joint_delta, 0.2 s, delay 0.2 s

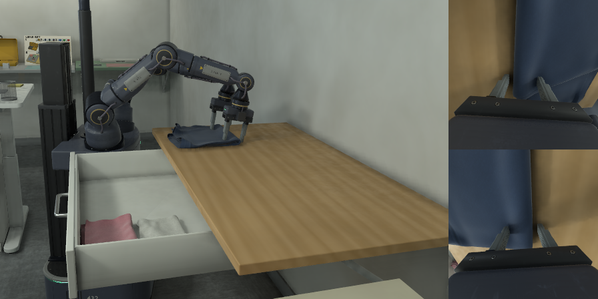R joints -10 51 -20 56 -8 83 -106, 585 -248 890, -17 -4 -99, 95 26 -17, 60. L joints -50 75 -60 50 -137 -91 116, 537 -75 889, -17 -4 -98, -95 -26 17, 60. Torso joints 435. Base. Camera 465 -1994 1354, 5 96 -28, 100 -4 3

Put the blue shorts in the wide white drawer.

R501500500501500499499497 L499500500503500501499497 B500500500
